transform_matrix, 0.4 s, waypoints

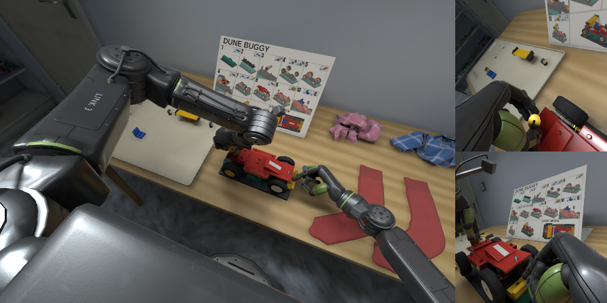R 442 -62 64, -5 85 -52, 89 28 37, 0, tips 21 44 80, 18 43 122, 6 43 75, -10 40 66, -22 39 60. L 445 158 100, -1 -1 -100, -41 -91 2, 18, tips 14 -30 124, 23 -64 125, 6 -62 124, -10 -41 62, -21 -40 57. Base. Head 22 55. Camera 89 26 625, 53 22 -82, 38 -93 0
right matrix: -0.457 0.888 -0.048 0.442 0.447 0.275 0.851 -0.062 0.769 0.367 -0.523 0.064; gripper: 0.000; thumb: 0.021 0.044 0.080; index: 0.018 0.043 0.122; middle: 0.006 0.043 0.075; ring: -0.010 0.040 0.066; little: -0.022 0.039 0.060
left matrix: 0.912 -0.411 -0.012 0.445 -0.411 -0.912 -0.011 0.158 -0.006 0.015 -1.000 0.100; gripper: 0.018; thumb: 0.014 -0.030 0.124; index: 0.023 -0.064 0.125; middle: 0.006 -0.062 0.124; ring: -0.010 -0.041 0.062; little: -0.021 -0.040 0.057
base: 0.000 0.000 0.000
head: 0.388 0.955

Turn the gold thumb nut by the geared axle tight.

right matrix: -0.453 0.890 -0.048 0.440 0.455 0.277 0.846 -0.064 0.766 0.362 -0.531 0.058; index: 0.021 0.033 0.118; middle: 0.006 0.044 0.075
left matrix: 0.273 -0.962 -0.011 0.448 -0.962 -0.273 0.000 0.159 -0.003 0.010 -1.000 0.100; gripper: 0.002; thumb: 0.016 -0.043 0.120; index: 0.023 -0.058 0.124; middle: 0.006 -0.060 0.123; ring: -0.010 -0.041 0.059; little: -0.021 -0.040 0.054
